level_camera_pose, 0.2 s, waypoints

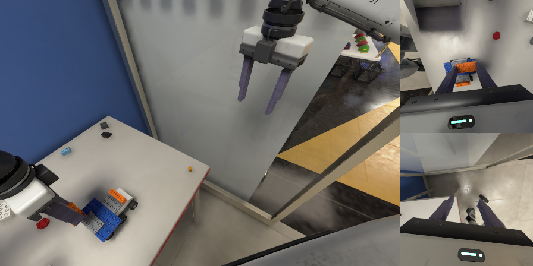R 153 256 354, 0 100 0, 71 0 -71, 76. L -336 432 124, -1 100 -1, -86 0 51, 57. Base. Head -15 47. Camera 565, 0 73 68, 100 0 0
R538564339500600500571500429076 L416608281499600499414500551057 B500500500 E500500

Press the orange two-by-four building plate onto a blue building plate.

L424613285500600500414500551047 E501500
